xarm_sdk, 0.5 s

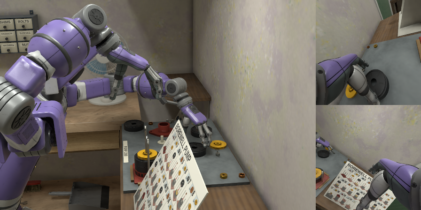R 378 -243 393, 0 0 -100, 100 0 0, 96, tips 15 -12 123, 21 106 124, 4 106 125, -13 107 122. L 616 158 66, 0 0 -100, -67 74 0, 96, tips 15 12 123, 24 -104 125, 7 -106 126, -10 -40 66. Base. Camera 344 -1233 707, 9 94 -33, 99 -10 -3
right.set_servo_cartesian([378.4, -242.6, 393.1, -180.0, 0.0, 90.0])
right.set_gripper_position(850)
right.move_thumb(14.9, -12.0, 123.1)
right.move_index(21.1, 105.6, 124.2)
right.move_middle(3.9, 106.3, 125.3)
right.move_ring(-12.5, 106.7, 121.6)
left.set_servo_cartesian([615.6, 157.8, 66.2, 179.9, 0.1, -138.1])
left.set_gripper_position(850)
left.move_thumb(15.1, 12.3, 123.0)
left.move_index(23.7, -104.0, 124.9)
left.move_middle(6.7, -106.1, 125.5)
left.move_ring(-10.0, -40.1, 66.1)
base.move(0.0, 0.0, 0.0)

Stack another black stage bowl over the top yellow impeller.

right.set_servo_cartesian([378.6, -243.0, 393.3, -180.0, -0.1, 90.0])
left.set_servo_cartesian([614.8, 157.8, 38.4, 179.9, 0.1, -138.1])
left.move_thumb(15.0, 11.8, 123.3)
left.move_index(23.7, -105.3, 124.6)
left.move_middle(6.7, -105.4, 125.2)
left.move_ring(-10.0, -40.1, 66.8)
base.move(0.1, 0.1, 0.0)
